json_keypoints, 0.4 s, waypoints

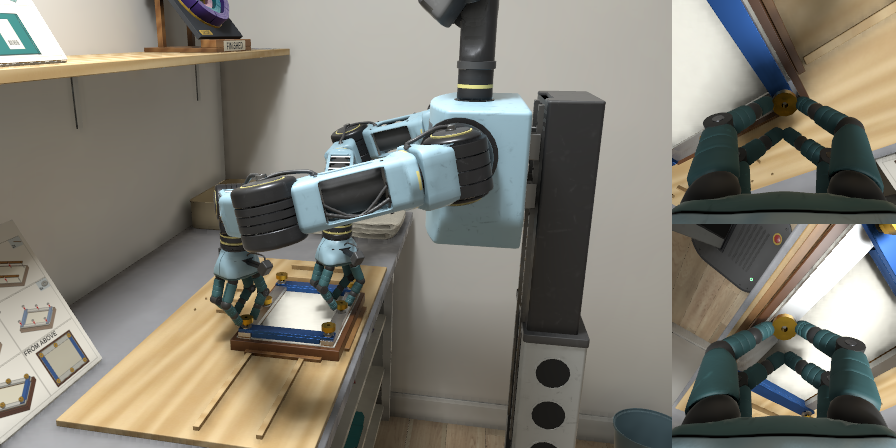R 303 -19 889, 0 0 -100, 75 67 0, 19, tips 18 -17 130, 19 18 130, -19 6 126, -19 -6 126. L 467 100 894, 0 0 -100, 51 86 0, 20, tips 19 19 130, 19 -18 130, -19 -7 127, -19 6 126. Base. Camera 56 1143 1403, 20 -94 -29, -98 -21 0
{"right": {"points": [302.5, -19.5, 1008.6, 288.3, -32.2, 888.5, 317.3, -6.3, 888.7], "thumb": [18.1, -16.8, 129.8], "index": [18.6, 18.3, 130.3], "middle": [-18.6, 5.8, 125.8], "ring": [-18.6, -5.6, 126.0]}, "left": {"points": [467.5, 99.3, 1013.6, 477.3, 116.9, 893.5, 456.6, 82.2, 893.6], "thumb": [19.0, 19.0, 130.2], "index": [18.6, -17.6, 130.4], "middle": [-18.6, -7.4, 126.5], "ring": [-18.6, 5.5, 126.2]}, "base": [0.0, 0.0, 0.000]}

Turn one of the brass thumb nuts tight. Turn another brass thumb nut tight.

{"right": {"points": [283.5, -22.8, 1009.2, 272.4, -18.7, 889.1, 295.3, -27.3, 889.2], "thumb": [18.6, -9.0, 128.2], "index": [18.6, 4.6, 126.5], "middle": [-18.6, 5.3, 126.5], "ring": [-18.6, -5.0, 126.7]}, "left": {"points": [449.5, 90.3, 1014.2, 462.4, 89.8, 894.3, 437.1, 91.3, 894.2], "thumb": [19.0, 7.4, 126.3], "index": [18.6, 0.4, 123.4], "middle": [-18.6, -2.4, 124.5], "ring": [-18.6, 0.5, 124.2]}, "base": [0.0, -0.1, 0.000]}
